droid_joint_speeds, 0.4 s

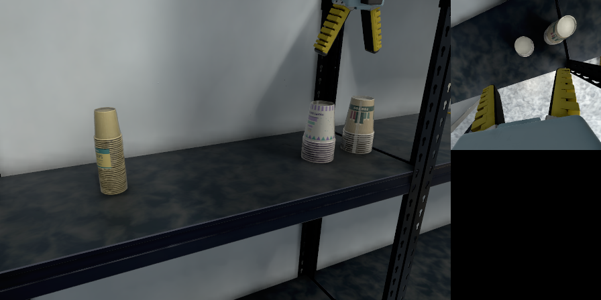R joints -3 10 32 20 59 -36 -3, 642 -246 251, 15 -2 -99, -7 -100 1, 92. Torso joints 328. Camera 80 273 316, 85 -39 -35, -41 -91 0

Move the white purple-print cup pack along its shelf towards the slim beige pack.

[0.18, -0.18, -0.10, 0.08, -0.21, 0.35, 0.44, 0.00, -0.004]
